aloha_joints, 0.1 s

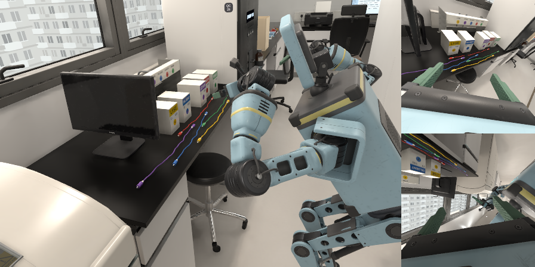R joints 121 116 -54 126 -13 64 -71, 319 -335 1118, 40 88 -28, -90 30 -33, 110. L joints 126 60 -38 131 88 -75 44, 452 180 1153, 71 -57 -41, -58 -80 11, 110. Torso joints 277. Base. Camera 75 1140 1504, 42 -79 -45, -90 -44 -6
[2.199, 1.050, -0.655, 2.294, 1.543, -1.316, 0.775, 1.00, 2.114, 2.021, -0.949, 2.196, -0.224, 1.113, -1.245, 1.00, 0.277, 0.000, 0.000, 0.000]

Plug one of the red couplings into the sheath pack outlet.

[2.274, 1.037, -0.716, 2.282, 1.664, -1.440, 0.741, 1.00, 2.115, 2.021, -0.948, 2.196, -0.224, 1.113, -1.245, 1.00, 0.277, 0.000, 0.000, 0.000]
